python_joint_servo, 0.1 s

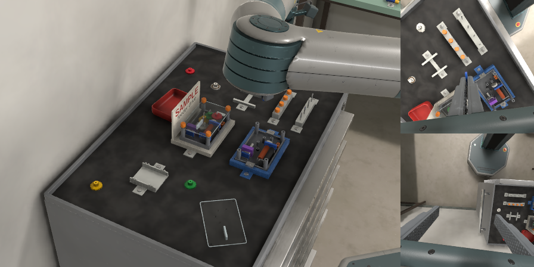R joints -42 137 78 106 -50 101 -116, 471 -225 416, 0 0 -100, 0 100 0, 128. L joints 104 44 -105 122 -85 80 -36, 510 199 99, 1 0 -100, -92 39 -1, 4. Torso joints 790. Base. Camera 121 1153 858, 38 -65 -66, -85 -53 3
right.servo_j([-0.727, 2.395, 1.363, 1.857, -0.878, 1.760, -2.029])
right.gripper.move(0.128)
left.servo_j([1.811, 0.766, -1.841, 2.128, -1.487, 1.390, -0.635])
left.gripper.move(0.004)
torso.move(0.790)
base.move(0.000, 0.000, 0.000)

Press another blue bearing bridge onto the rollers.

left.servo_j([1.824, 0.937, -1.850, 2.212, -1.499, 1.424, -1.237])
left.gripper.move(0.000)
